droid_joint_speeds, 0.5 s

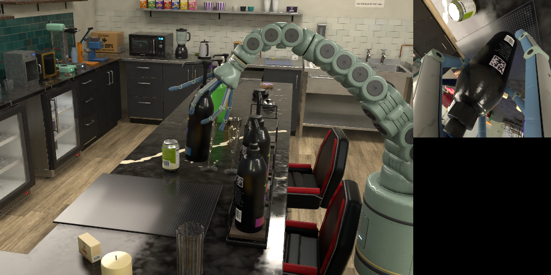R joints -25 14 11 5 -10 26 -98, 725 93 1383, 59 16 -79, -21 98 4, 71, tips 0 -47 191, 103 -33 189, 27 37 191, -19 26 190, -113 -37 186. Torso joints 269. Camera 433 1421 1777, 18 -93 -33, -98 -20 2

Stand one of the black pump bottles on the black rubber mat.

[0.01, 0.13, -0.03, 0.01, -0.15, -0.14, 0.53, 0.69, 0.000, 0.000, 0.000, 0.000, 0.000, 0.000, 0.000, -0.002, 0.000, -0.002, 0.002, 0.002, 0.000, 0.000, 0.000, 0.000]
